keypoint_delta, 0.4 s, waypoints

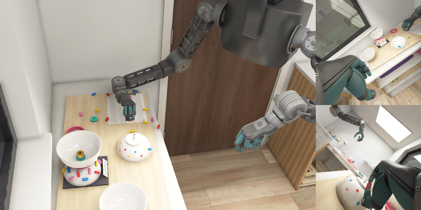R -81 1080 1197, 10 69 -71, 37 -69 -62, 11, tips 17 27 106, 18 64 108, 7 44 69, -10 41 61. L 360 870 852, 0 100 0, 98 0 20, 40, tips 15 -19 125, 23 -74 125, 6 -74 125, -10 -40 66. Base. Camera 1183, 3 63 78, 100 -4 0

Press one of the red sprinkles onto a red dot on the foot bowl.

R506517487509487488507491496t500501499i501497499m500500501r500500501 L500500500495499498504499500t500500499i500500500m500500500r500500500 B500500500
